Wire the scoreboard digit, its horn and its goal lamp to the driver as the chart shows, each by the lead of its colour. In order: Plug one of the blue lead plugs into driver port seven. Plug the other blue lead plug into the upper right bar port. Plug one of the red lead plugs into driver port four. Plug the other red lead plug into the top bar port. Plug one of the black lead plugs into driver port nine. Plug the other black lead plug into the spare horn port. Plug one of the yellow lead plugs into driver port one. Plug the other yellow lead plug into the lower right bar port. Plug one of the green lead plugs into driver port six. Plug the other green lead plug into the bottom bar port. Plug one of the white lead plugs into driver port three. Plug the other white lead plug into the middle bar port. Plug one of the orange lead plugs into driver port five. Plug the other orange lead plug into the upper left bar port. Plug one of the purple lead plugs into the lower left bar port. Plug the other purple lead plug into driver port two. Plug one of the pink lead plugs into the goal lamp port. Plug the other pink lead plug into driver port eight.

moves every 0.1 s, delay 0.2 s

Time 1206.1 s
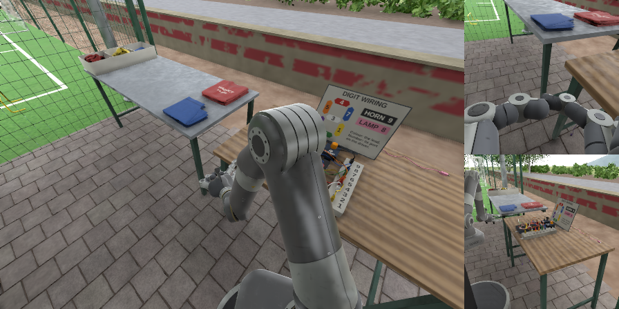C546 R479676380460538583590500544000t500497643i530626655m500507660r470624658e524555303 E517546

R500518500e500518500
R500520500e500521501
R500523500e499523503
R500524500e499524504
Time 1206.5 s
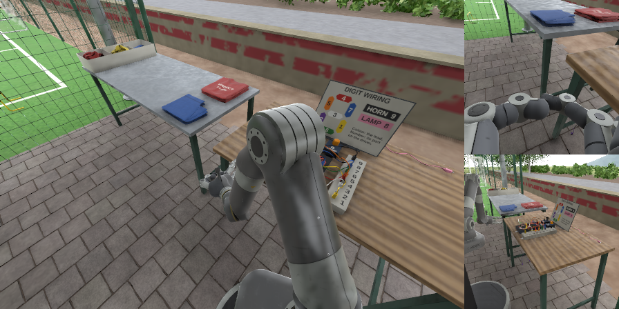C546 R479676380460538583590500543000t500497643i530626655m500507660r470624658e524555304 E517546

R500523500e499522503
R501519500e500520501
R500518500e500519500
R500518500e500519500
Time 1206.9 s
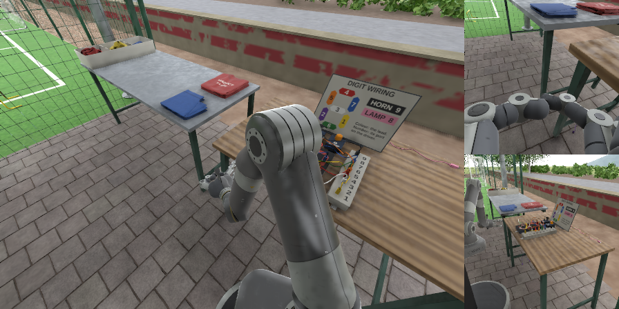C546 R479677380460538583590500543000t500497643i530626655m500507660r470624658e523557305 E517546

R500518500e500518499
R500518500e500519499
R500518500e500519499
R500518500e500518499
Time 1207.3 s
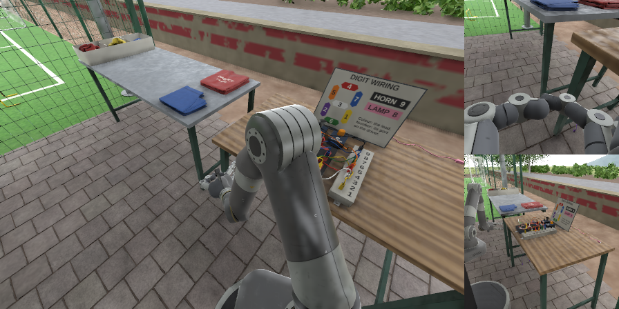C546 R479677380460538583590500543000t500497643i530626655m500507660r470624658e523557305 E517546

R501519500e500520501
R500518500e500518500
R500517500e500518499
R500518500e500519499
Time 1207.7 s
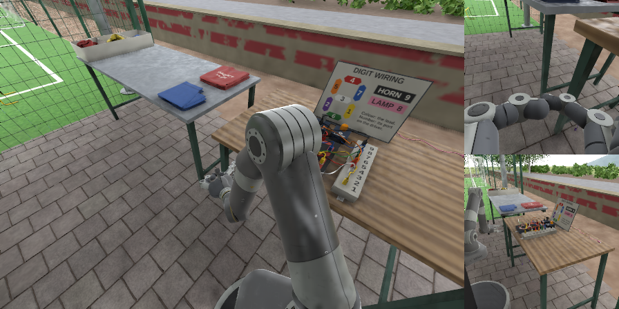C546 R479677380460538583590500543000t500497643i530626655m500507660r470624658e523556305 E517546

R500521500e500521501
R500520500e500521501
R500519500e500519500
R501518499e500519500
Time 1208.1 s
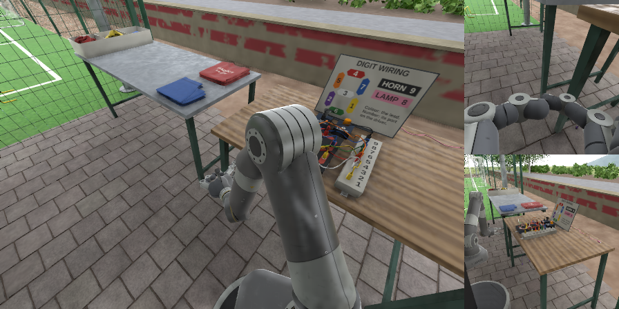C546 R479677380460538583590500543000t500497643i530626655m500507660r470624658e523557305 E517546

R500517500e500518499
R500517500e500518499
R500518500e500519500
R500519500e500519500
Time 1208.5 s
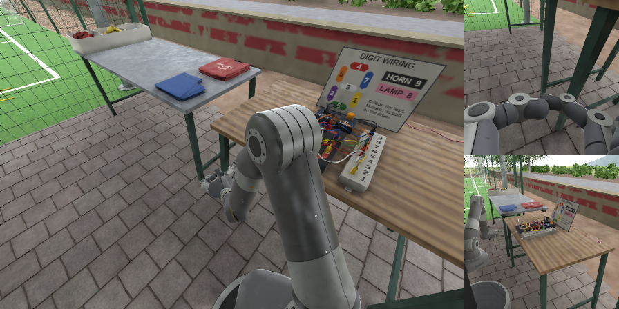C546 R479677380460538583590500543000t500497643i530626655m500507660r470624658e523556305 E517546

R500519500e500519500
R500518500e500519500
R500518500e500519500
R500518500e500519499
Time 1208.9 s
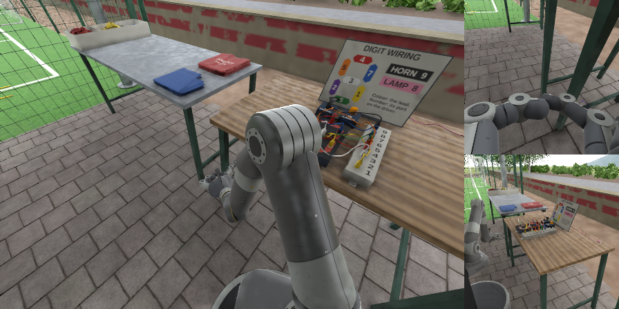C546 R479677380460538583590500543000t500497643i530626655m500507660r470624658e523556305 E517546

R500519500e500520500
R501519499e500519500
R501520500e500520501
R500519500e500520501
